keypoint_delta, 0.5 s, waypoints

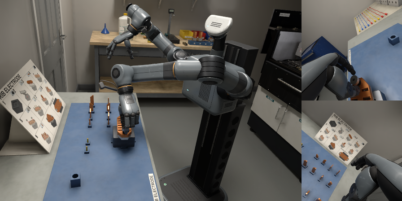R -129 344 1159, 0 100 0, -97 0 -23, 96, tips 17 -13 122, 29 106 123, 6 107 125, -18 107 121. L -55 521 769, 0 100 0, -47 0 88, 17, tips 17 -23 124, 26 -70 125, 6 -43 75, -13 -40 67. Base. Camera 650, 4 45 89, 100 -9 0

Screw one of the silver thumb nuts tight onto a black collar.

R500500499 L500501498504499493495499506t500494500i500504500m500500500r500500500 B500500500
